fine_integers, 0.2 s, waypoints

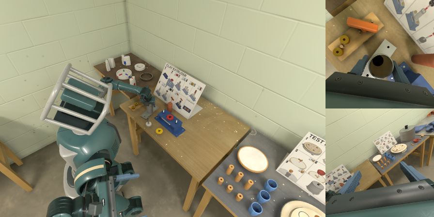R 177 -377 451, 96 -2 -29, -8 -98 -20, 110. L 441 390 79, 21 34 -92, 85 -52 0, 65. Base. Camera 165 -586 1022, 27 67 -70, 94 -35 2
17745,-37741,45147,-24220,2795,-17980,11000,44081,39001,7866,-25239,-14177,-5280,6478,0,0,0

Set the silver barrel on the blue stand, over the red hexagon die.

17754,-37763,45162,-24220,2796,-17980,11000,44110,39072,7835,-25314,-14150,-5270,3978,-10,-9,-2
